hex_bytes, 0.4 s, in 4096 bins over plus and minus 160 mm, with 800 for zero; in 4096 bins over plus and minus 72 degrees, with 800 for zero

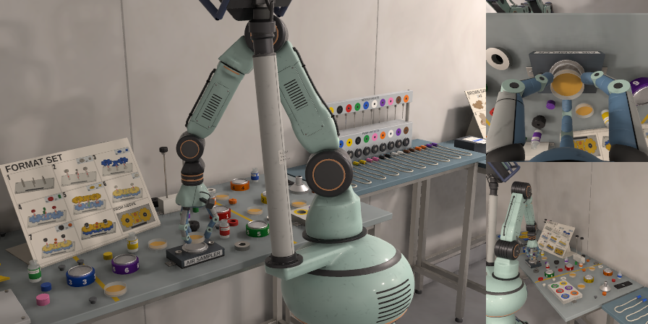R -145 622 1470, 0 100 -1, -100 0 -8, 49, tips 0 -32 146, 28 17 146, -28 16 146. Base. Camera 1539, -1 27 96, 100 2 0

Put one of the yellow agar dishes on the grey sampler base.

7FB8028CC800800800C21800800800800800800800800800800800800
